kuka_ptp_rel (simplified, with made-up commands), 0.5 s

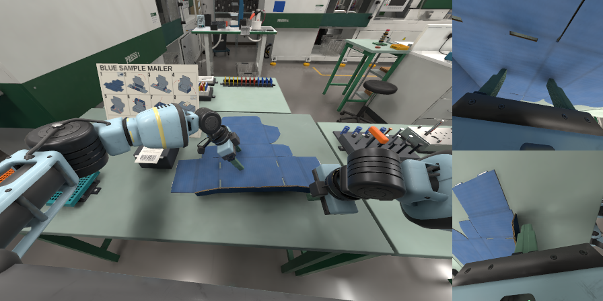R joints 105 59 -86 133 67 -84 -21, 425 -228 45, 28 3 -96, -95 -10 -28, 0. L joints 109 20 -94 77 101 -54 -32, 584 -10 18, 7 -52 -85, 99 12 0, 84. Torso joints 404. Base. Head 5 46. Camera 192 7 461, 69 6 -72, 9 -100 0

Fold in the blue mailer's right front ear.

R: PTP_REL {A1 1.38, A2 -3.71, A3 0.88, A4 -7.78, A5 -0.67, A6 1.63, A7 -4.41}
R: GRIP(0.1)
L: PTP_REL {A1 -0.01, A2 0.03, A3 0.02, A4 -0.01, A5 0.03, A6 -0.01, A7 -0.05}
L: GRIP(84.0)
